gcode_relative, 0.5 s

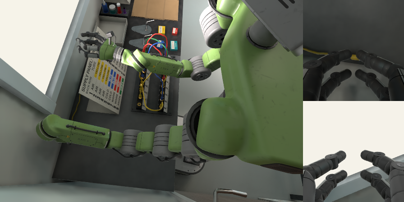R 597 -111 1156, 99 -6 9, -3 -96 -29, 22, tips 18 -19 147, 18 19 146, -18 19 146, -18 -19 147. L 619 233 875, 18 -9 -98, -20 97 -12, 6, tips 18 11 146, 18 -11 146, -18 -10 146, -18 11 146. Base. Camera 205 334 1776, 7 -38 -92, -97 -24 3

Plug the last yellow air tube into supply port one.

T1 G91 G1 X-0.4 Y-2.8 Z-0.6 A0.0 B0.0 C0.0 S22.9
T2 G91 G1 X20.6 Y2.0 Z-2.7 A2.0 B-0.2 C-2.9 S8.0
